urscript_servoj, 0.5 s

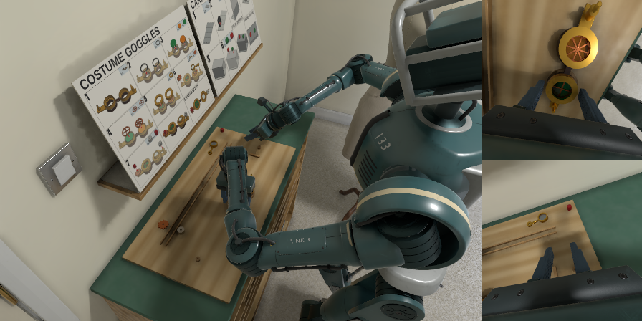R joints 58 57 -85 110 22 -59 -102, 529 -267 85, 68 -6 -73, -8 -100 0, 34. L joints 60 15 -77 82 61 -90 158, 463 26 51, -1 -1 -100, -100 -8 1, 67. Torso joints 443. Base. Camera 196 625 911, 27 -65 -71, -92 -39 0
servoj([1.0136, 1.0008, -1.4922, 1.9167, 0.3797, -1.0256, -1.7803]) # right
rq_move(177) # right
servoj([1.0426, 0.2565, -1.3427, 1.4277, 1.0666, -1.5657, 2.7579]) # left
rq_move(101) # left
set_torso([0.443])
set_base([0.000, 0.000, 0.0000])

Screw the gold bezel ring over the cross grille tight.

servoj([1.0419, 0.2566, -1.3433, 1.4285, 1.0660, -1.5647, 2.7575]) # left
rq_move(129) # left
set_base([0.000, 0.000, 0.0001])
